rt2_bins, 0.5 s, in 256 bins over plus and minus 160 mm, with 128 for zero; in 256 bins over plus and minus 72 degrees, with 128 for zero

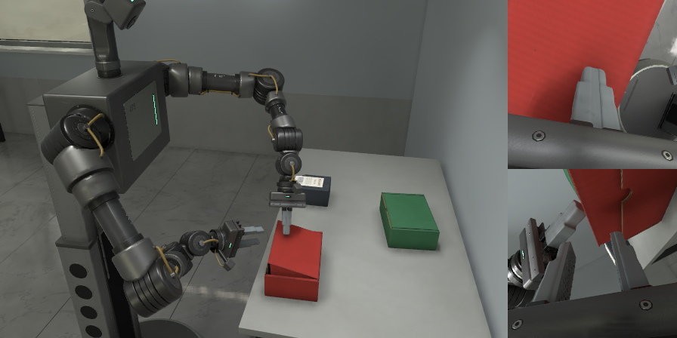R 453 -6 130, 74 63 -24, -31 0 -95, 36. L 537 44 125, 4 -50 -86, -97 -21 8, 0. Base. Camera 655 -1097 935, -17 87 -46, 98 18 -2

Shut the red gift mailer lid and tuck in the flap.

0 133 80 156 128 128 128 171 117 128 105 128 128 128 254 128 128 128
